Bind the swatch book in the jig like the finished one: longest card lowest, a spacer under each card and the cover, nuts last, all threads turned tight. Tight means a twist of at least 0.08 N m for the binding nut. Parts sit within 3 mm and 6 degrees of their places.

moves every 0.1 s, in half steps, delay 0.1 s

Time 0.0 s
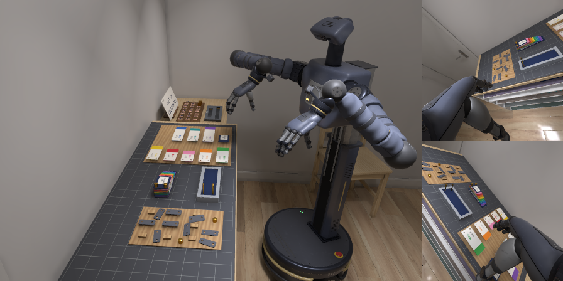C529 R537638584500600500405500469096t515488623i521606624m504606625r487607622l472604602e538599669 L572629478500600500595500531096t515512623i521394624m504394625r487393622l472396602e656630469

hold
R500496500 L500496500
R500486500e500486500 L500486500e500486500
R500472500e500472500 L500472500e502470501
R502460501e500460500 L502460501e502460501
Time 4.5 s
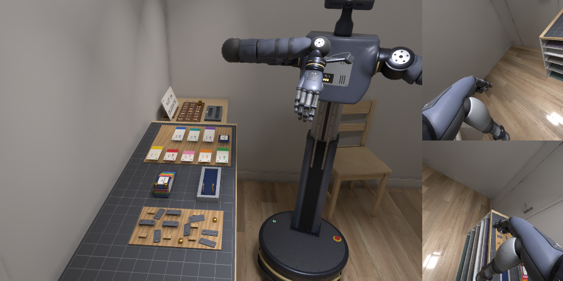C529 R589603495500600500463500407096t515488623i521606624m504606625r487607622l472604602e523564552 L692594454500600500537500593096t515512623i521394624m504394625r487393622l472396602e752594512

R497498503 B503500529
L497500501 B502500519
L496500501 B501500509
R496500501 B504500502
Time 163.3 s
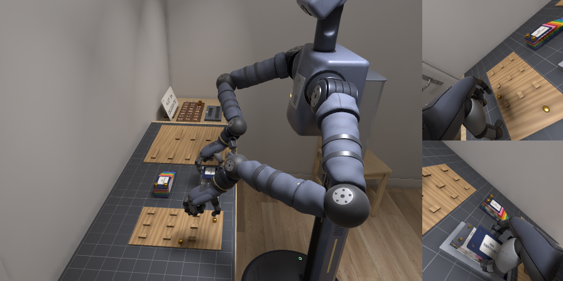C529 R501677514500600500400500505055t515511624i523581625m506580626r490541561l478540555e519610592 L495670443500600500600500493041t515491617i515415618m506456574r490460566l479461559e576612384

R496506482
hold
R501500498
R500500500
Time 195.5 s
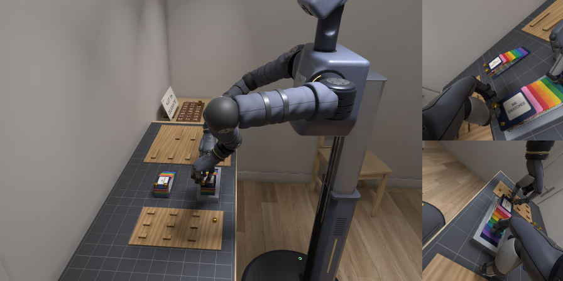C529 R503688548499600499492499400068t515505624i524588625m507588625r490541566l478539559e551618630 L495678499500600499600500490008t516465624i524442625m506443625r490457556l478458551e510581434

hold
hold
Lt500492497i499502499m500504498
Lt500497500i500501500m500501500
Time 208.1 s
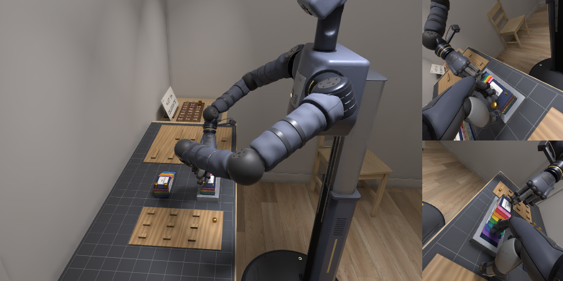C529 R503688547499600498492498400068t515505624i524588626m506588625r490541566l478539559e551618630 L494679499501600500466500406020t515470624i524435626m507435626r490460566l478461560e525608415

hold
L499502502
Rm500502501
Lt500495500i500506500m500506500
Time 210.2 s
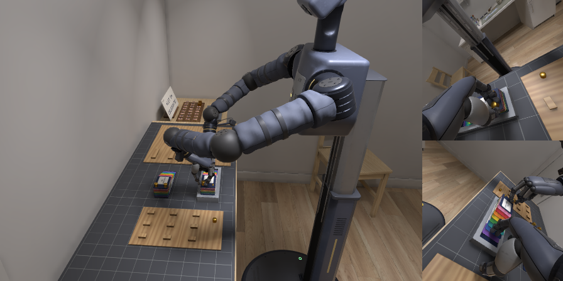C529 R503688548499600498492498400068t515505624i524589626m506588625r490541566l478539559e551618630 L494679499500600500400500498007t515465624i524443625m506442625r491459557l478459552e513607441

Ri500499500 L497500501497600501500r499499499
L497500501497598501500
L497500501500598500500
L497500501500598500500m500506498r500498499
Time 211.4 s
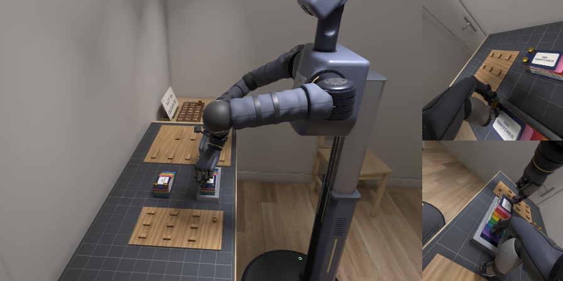C529 R503688548499600498492498400068t515505624i524588625m506588625r490541566l478539559e551618630 L495679500500600500562500578007t514465624i524443625m506442626r490457555l478458550e507590454

L497502501502596501500
L499500502502598501500
L499500502500590500500
L499500502500576500500e511474447
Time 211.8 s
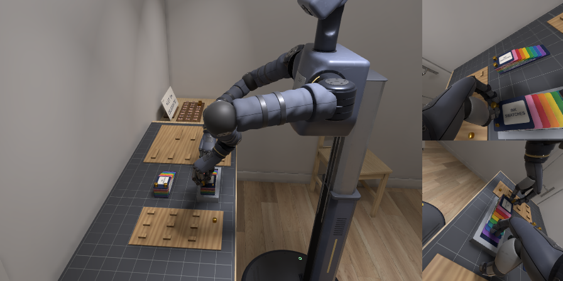C529 R503688547499600499492498400068t515505624i524588625m506588625r490541566l478539559e551618630 L495679500500600500599500516007t514465624i524444625m506442626r490457555l478458550e508585441

L499500502500552500500e514498452
L499500502500524500500
L499500502
Ri500501499
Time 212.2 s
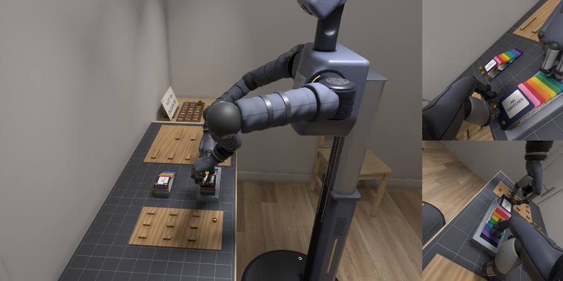C529 R503688547499600499492499400067t515505624i524587625m506588625r490541566l478539559e551618630 L495679500500600499599500484007t514465624i524444625m506442626r490457555l478458550e510582432

hold
Lt501492498i499503499m500504498
Ri500500501m500502502 Lt500498500i500501500m500501500
Ri500500501 Lt500501500i500499500m500499500
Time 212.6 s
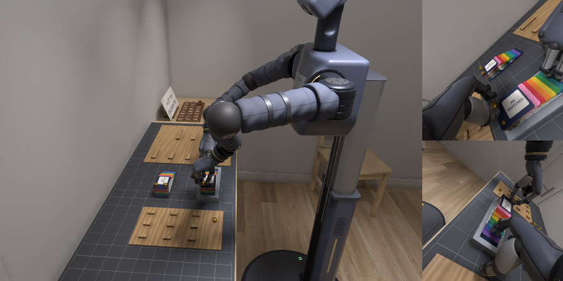C529 R503688547499600498492498400068t515505624i524588625m506588625r490541566l478539559e551618630 L495679500500600499599500484008t514465624i524444625m506442626r490457555l478458550e510582432

Lt500502500i500498500m500498500
Lt500503500i500496500m500497500
Rm500503501 Lt500504500i500495500m500495500
Lt501503500i500495500m500495499r500501502l500501501
Rm500503501 Lt501502500i500496500r500502506l501502505
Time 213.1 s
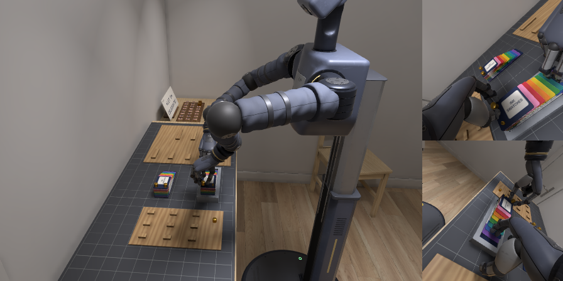C529 R503688547499600498492498400068t515505624i524588626m506588626r490541566l478539559e551618630 L495679500500600500599500484015t514469624i524439625m506438626r490457555l478458550e510582432

Lm500499500r500502504l501503505
Lr500502506l501501506
L498502499500494500500r500501505
L498502499500470500500r500501505
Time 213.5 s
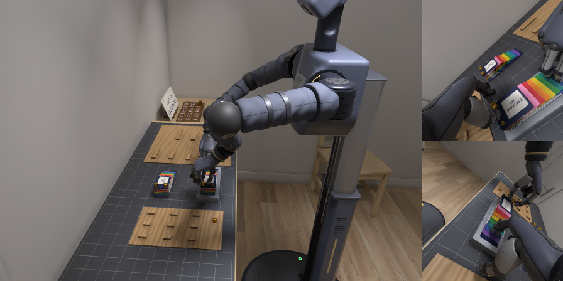C529 R503688548499600498492498400068t515505624i524588626m506588625r490541566l478539559e551618630 L495679500500600500599500484021t515471624i524436625m506435626r490459561l479461556e510582432

L498500499500444500500r500500502l500500502
L497500501500422500500r500500501
L497500503500408500500
L497498503500402500500
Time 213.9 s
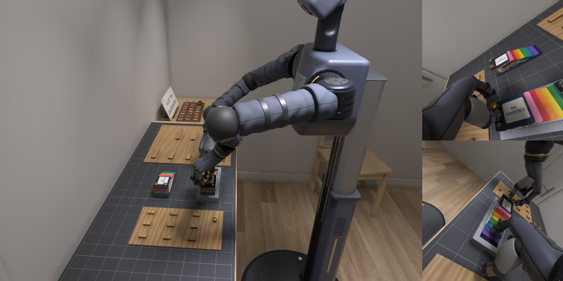C529 R503688547499600498492498400068t515505624i524588626m506588625r490541566l478539559e551618630 L495679500500600500597500523021t515471624i524435625m506435626r490460566l479461559e509589438

L497494501500400500500
L498492499500402500500
L496494499500402500500
L496498499501402498500e496504543
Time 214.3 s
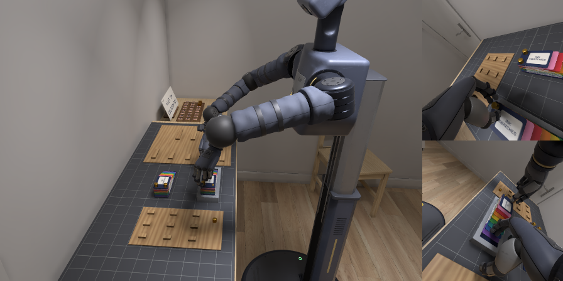C529 R503688548499600498492498400068t515505624i524588626m506589625r490541566l478539559e551618630 L495678500500600500555500583021t515471624i524435625m506435626r490460566l479461559e509599448

L498500499501404498500e492486544
L496500499498404499500e494482530
L496500499500402500500
L496500499500402500500
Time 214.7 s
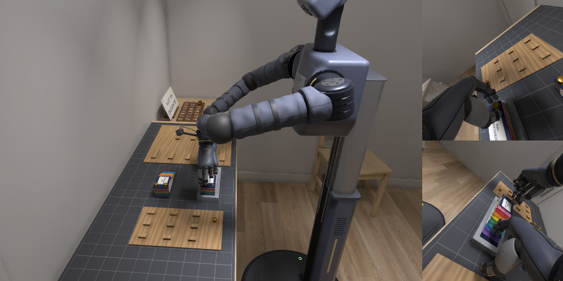C529 R503688548499600498492498400068t515505624i524588626m506589625r490541566l478539559e551618630 L494677500500600500484500599021t515471624i524435625m506435626r490460566l479461559e509599456

L499502496500402500500
L499502496500402500500
L499502497500402500500
L499500497502402501500
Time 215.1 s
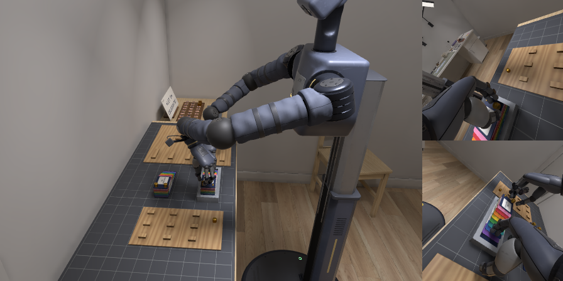C529 R503688548499600498492498400068t515505624i524588626m506588625r490541566l478539559e551618630 L494677500500600500421500561021t515471624i524435625m506435626r490460566l479461559e510604454

L499500497502404501500
L499502497500404500500
L499502497500402500500
L501504498502402501500
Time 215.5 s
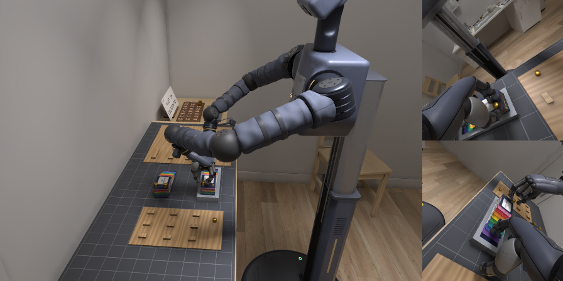C529 R503688548499600498492498400068t515505624i524588626m506588625r490541566l478539559e551618630 L494677500500600500400500491021t515471624i524435625m506435626r490460566l479461559e513608442

Rm499502501 L501506498502402501500
L501508498500402500500
L501508498500406500500
Rm500502501 L502506501502418501500
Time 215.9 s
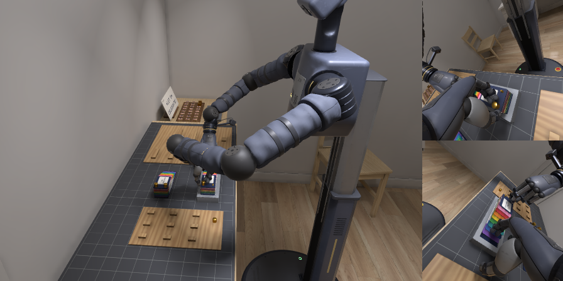C529 R503688547499600498493498400068t515505624i524588626m506588625r490541566l478539559e551618630 L494678499500600499434500425021t515471624i524435625m506435626r490460566l479461559e521611424

L501502503502436501500
L499500502502466501500
hold
hold
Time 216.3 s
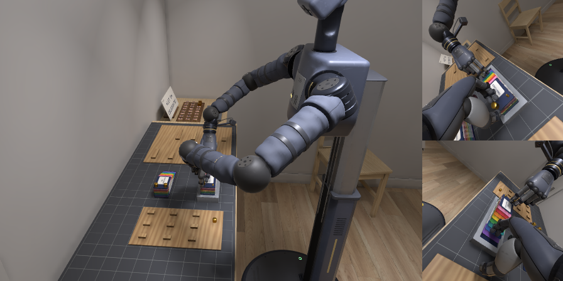C529 R503688547499600498492498400068t515505624i524588626m506588625r490541566l478539559e551618630 L495679499500600500475500403021t515471624i524435625m506435626r490460566l479461559e528612413

hold
hold
Lt500495500i500505500m500506500
hold
Lt500495500i500505500m500506500
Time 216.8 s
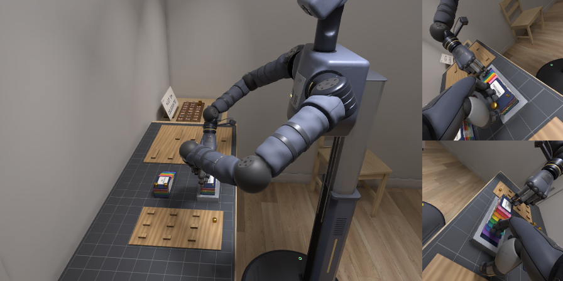C529 R503688547499600498493498400068t515505624i524588626m506588625r490541566l478539559e551618630 L495679499500600501475501403016t515468624i524438625m506438626r490460566l479461559e528612413

Ri500499499 Lt500495500i500505500m500504500
Lt501496499i499501500m500502499
Lt501493497i499502498m500503497r500500497l500500498
Ri500501500 L500502500500510500500l501500497
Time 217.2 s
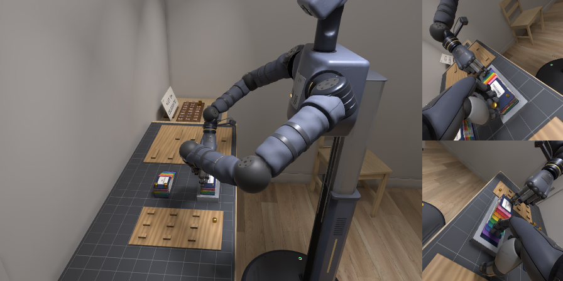C529 R503688547499600498493498400068t515505624i524587625m506588625r490541566l478539559e551618630 L495679499500600501475501403010t515466625i524441626m506441626r490460566l479461559e528612413

Ri500501501m501502502 L500502500498534499500t501491498i499505499m500506498r500500497
L497500501498560499500r500500497l501499498
L497500501500582500500t500492498r500500497l500500498
L498500499500594500500r500500497l500500498
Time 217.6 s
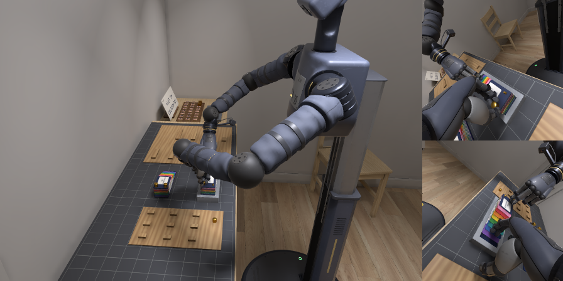C529 R503688547499600498492498400068t515505624i524588626m507588625r490541566l478539559e551618630 L495679499500600500445500416008t516465624i523442625m507443625r490460562l479460556e525612418

L498500499500598500500t499491497r500500497l500500498
Rm500502501 L497500501500598500500l500499498
L497500501498598499500r500499498l500499498
L497500501497600501500t499490497i499505498r500499498l500499498
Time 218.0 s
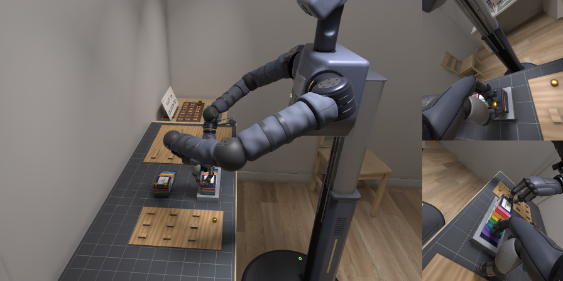C529 R503688547499600498492498400068t515505624i524588626m507588626r490541566l478539559e551618630 L494679499500600501403500475008t516465624i523442626m507443625r490460559l478460553e516610436

Rm499502501 L497500501499600502500t499489497m499505498
L497500501500598500500i499506498m499506498r500499499l500499499
L497500501500598500500
L497500501500598500500t499489496r500499499
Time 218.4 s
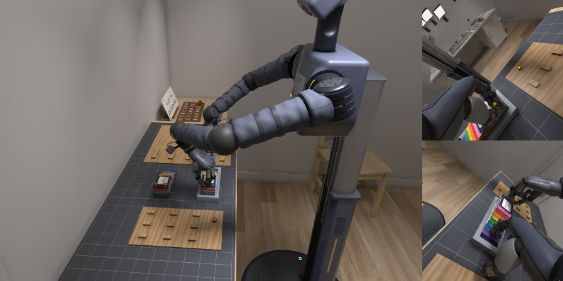C529 R503688548499600498492498400068t515505624i524588626m506588625r490541566l478539559e551618630 L494679500500600500413500549007t516464624i524442625m506443626r490459557l478458551e511607451

Rm500502501 L499500502500598500500r499499499
L499500502500598500500t499490496i499505498r499499499
L499500502500598500500
L499500502500598500500
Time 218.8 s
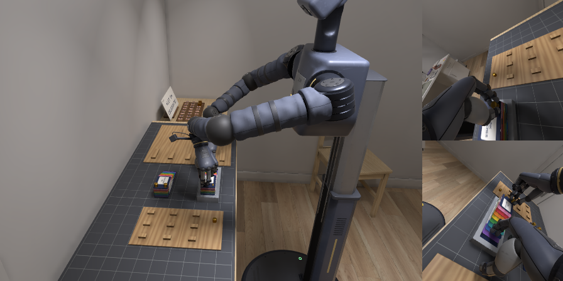C529 R503688548499600498493498400068t515505624i524588626m506588625r490541566l478539559e551618630 L494679500500600500470500595007t515464624i524442625m506443626r490458556l478458551e509602456

L499500502499598502500
L499500504500598500500
L499500504500596500500
L499500502500596500500e499476460
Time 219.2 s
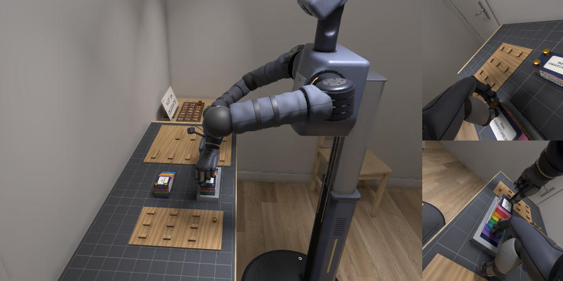C529 R503688547499600498492498400068t515505624i524588626m506588625r490541566l478539559e551618630 L495679500500600500543500590007t515464624i524442625m506443626r490458556l478458551e508594455

L499500502500598500500
L499500502500598500500e501466446
L499500504500598500500
L499500502502592501500
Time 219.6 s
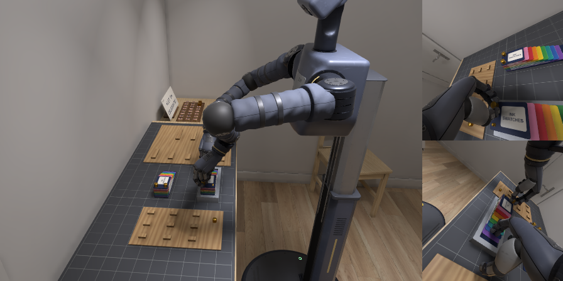C529 R503688547499600498492498400068t515505624i524588626m506588625r490541566l478539559e551618630 L495679500500600499593500537007t515464624i524443625m506443626r490458556l478458551e507588445

L499500502503578499500e513476437
L499500502501558498500e517500436
L499498502500530500500
hold
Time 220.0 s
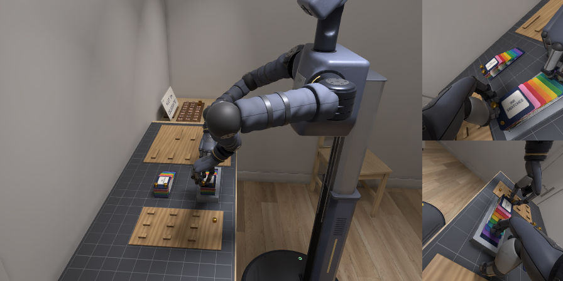C529 R503688547499600499492498400068t515505624i524588626m506588625r490541566l478539559e551618630 L495679500500600500599500485007t514465624i523443625m505443626r490458556l478458551e510583433

hold
Lt499491498i500504499m500505498r500499500
Rm500503501 Lt500496499i500501500m500502499
L499500502t501500500i500499500m500499500r500501500
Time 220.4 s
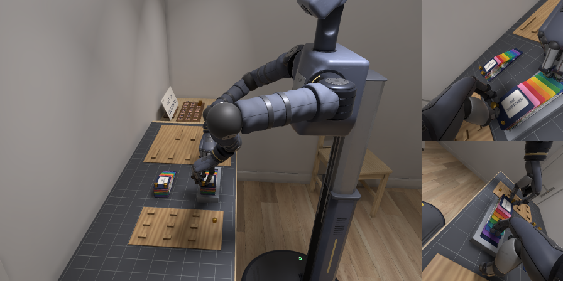C529 R503688547499600498493498400068t515505624i524589626m506588625r490541566l478539559e551618630 L495679500500600500599500484007t514465624i524443625m505443626r490457556l478458551e510583432

Lt500502500i500498500m500498500r500501500
Ri500499499 Lt500503500i500497500m500497500
Lt500504500i500496500m500496500
Rm501503502 Lt501504500i500495500m500494499r500500503l501502502
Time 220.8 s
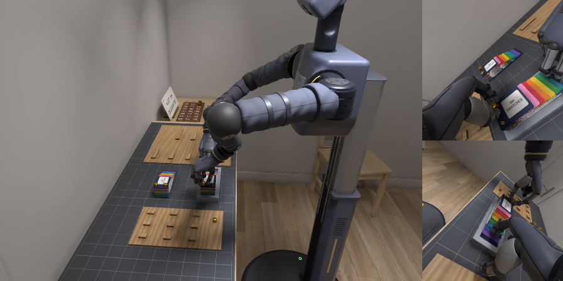C529 R503688548499600498492498400068t515505624i524588625m506588625r490541566l478539559e551618630 L495679500500600500599500484013t514468624i524440625m505439626r490458556l478458551e510583432

Ri500501500 Lm501495499r500501504l500501503
Ri500501501 Lm501498500r500501507l501502505
Rm500503501 Li500499500l500501504
L498500499500498500500m500501500r500500504l500500502
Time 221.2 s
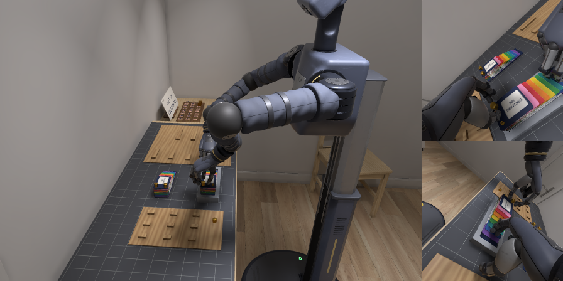C529 R503688548499600498492498400068t515505624i524589625m507588626r490541566l478539559e551618630 L495679500500600500599500484021t515471624i524436625m506434625r490459562l478460556e510583432

L498500499500478500500l500500502
L497502501500452500500r500500502
L497502501500426500500
L497500501500410500500l501500501
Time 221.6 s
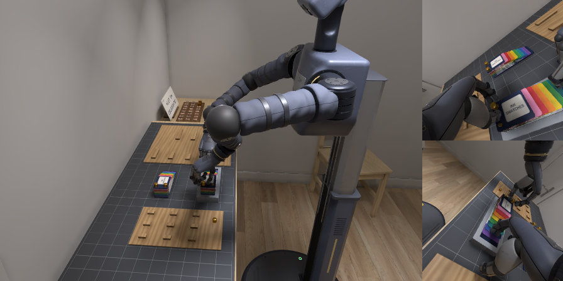C529 R503688547499600498492498400068t515505624i524588626m506588625r490541566l478539559e551618630 L495679500500600500600500509021t515471624i524436625m506435625r490459565l478460558e510586434

Rm500503501 L497498501500404500500l501500501
L497496501500402500500
L498494499500402500500
L498492499501402498500
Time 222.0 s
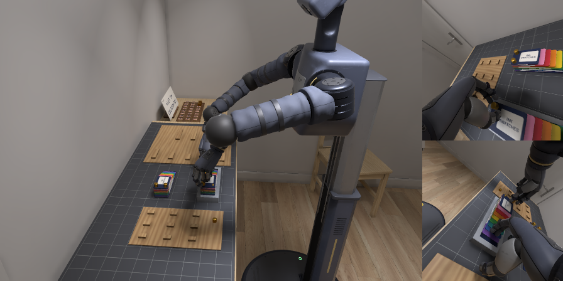C529 R503688548499600498492498400068t515505624i524588626m506589625r490541566l478539559e551618630 L495678500499600500567500574021t515471624i524436625m506435625r490459566l479461559e509597445

L498496499499402497500e497508546
L498500499498402499500e493488546
L496500501500402500500e494486536
Ri500499499 L496500499500402500500
